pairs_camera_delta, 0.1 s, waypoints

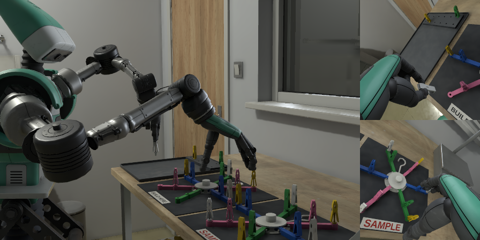R 115 113 1050, 3 99 12, 99 -4 15, 96, tips 15 -12 123, 21 106 124, 4 106 125, -13 107 122, -28 104 102. L -86 61 1494, 3 99 13, -8 13 -99, 1, tips 15 -34 124, 16 -56 125, 7 -45 62, -10 -42 56, -22 -42 51. Base. Camera 441, -2 -99 -13

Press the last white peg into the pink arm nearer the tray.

R: position x=+9 y=+6 z=-2 rotation rx=+0.3 ry=-0.1 rz=+0.5 | L: position x=+9 y=+3 z=-3 rotation rx=+0.3 ry=+0.6 rz=+0.7 grip=-1 thumb thumb_x=+2 thumb_y=-12 thumb_z=-4 index index_x=+2 index_y=+11 index_z=-4 middle middle_x=+0 middle_y=+0 middle_z=+0 ring ring_x=-1 ring_y=-1 ring_z=-1 little little_x=+0 little_y=+0 little_z=+0 | base forward=+4 left=-2 turn_left=+0.0
